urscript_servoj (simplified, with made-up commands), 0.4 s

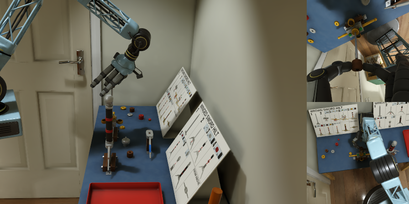R joints -18 30 -31 103 30 83 117, 596 33 278, -39 37 -85, -78 -61 9, 24, tips 0 -27 158, 30 110 168, 0 21 160, -30 110 168. Torso joints 447. Camera 113 -1361 791, 42 82 -37, 90 -44 4
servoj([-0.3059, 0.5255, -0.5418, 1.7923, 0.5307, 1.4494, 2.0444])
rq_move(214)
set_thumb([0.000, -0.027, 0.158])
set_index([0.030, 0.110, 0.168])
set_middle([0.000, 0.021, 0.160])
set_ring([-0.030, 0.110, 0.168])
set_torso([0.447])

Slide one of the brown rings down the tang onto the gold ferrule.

servoj([-0.2937, 0.5715, -0.5270, 1.8171, 0.5549, 1.3908, 2.0096])
rq_move(239)
set_thumb([0.000, -0.025, 0.157])
set_index([0.030, 0.111, 0.167])
set_middle([0.000, 0.018, 0.159])
